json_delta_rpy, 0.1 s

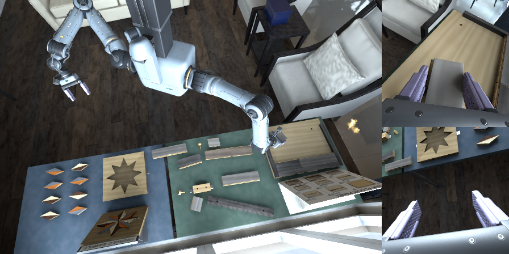R 294 -436 342, 35 45 -82, 56 -80 -20, 94. L 50 783 106, -58 52 -62, 63 77 6, 62. Base. Camera 670 445 1331, -37 -17 -91, -35 94 -4

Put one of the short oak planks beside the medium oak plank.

{"left": {"position": {"x": 16.4, "y": 7.9, "z": -2.4}, "rotation": {"roll": -0.1, "pitch": 0.7, "yaw": -4.2}, "grip": 0.56}}
